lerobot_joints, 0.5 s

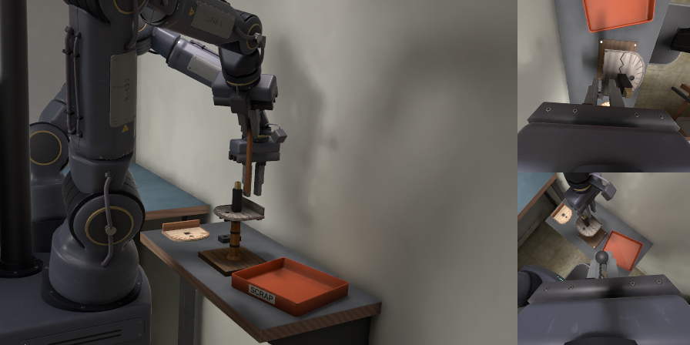R joints 7 -6 33 114 -4 47 -20, 391 -77 350, 42 39 -82, 69 -73 0, 8. L joints -8 40 13 85 -30 66 -56, 512 101 172, 0 0 -100, -100 1 0, 18. Torso joints 536. Base. Camera -221 -1086 531, 52 83 -22, 85 -52 6
{"right_j1.pos": 7.5, "right_j2.pos": -6.0, "right_j3.pos": 32.7, "right_j4.pos": 113.6, "right_j5.pos": -3.5, "right_j6.pos": 46.8, "right_j7.pos": -20.4, "right_grip.pos": 8, "left_j1.pos": -8.5, "left_j2.pos": 39.8, "left_j3.pos": 13.2, "left_j4.pos": 85.0, "left_j5.pos": -30.2, "left_j6.pos": 66.3, "left_j7.pos": -56.3, "left_grip.pos": 16, "t1.pos": 536.2, "forward.pos": 0.0, "left.pos": 0.0, "turn_left.pos": 0.0}

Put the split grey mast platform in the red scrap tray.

{"right_j1.pos": 7.5, "right_j2.pos": -6.0, "right_j3.pos": 32.7, "right_j4.pos": 113.5, "right_j5.pos": -3.5, "right_j6.pos": 46.8, "right_j7.pos": -20.4, "right_grip.pos": 5, "left_j1.pos": -8.2, "left_j2.pos": 40.9, "left_j3.pos": 12.7, "left_j4.pos": 86.1, "left_j5.pos": -30.7, "left_j6.pos": 64.1, "left_j7.pos": -55.6, "left_grip.pos": 16, "t1.pos": 536.2, "forward.pos": -0.2, "left.pos": 0.0, "turn_left.pos": 0.0}
